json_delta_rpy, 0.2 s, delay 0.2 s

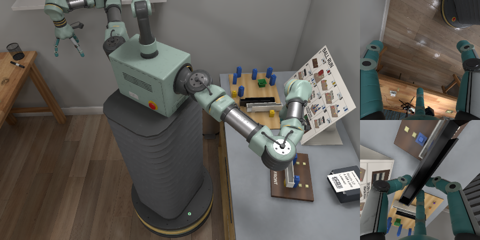R 235 -531 168, 3 -4 -100, -47 88 -5, 27, tips 0 -27 147, 15 10 146, -16 10 145. L 49 607 280, 0 0 -100, 0 -100 0, 142, tips 0 82 147, 71 -41 147, -71 -41 147. Base. Camera -608 -653 1170, 49 42 -77, 58 -81 -7

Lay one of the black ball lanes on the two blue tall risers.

{"right": {"position": {"x": -20.7, "y": -23.1, "z": -9.7}, "rotation": {"roll": -0.2, "pitch": -0.1, "yaw": -0.5}, "grip": 0.08}}
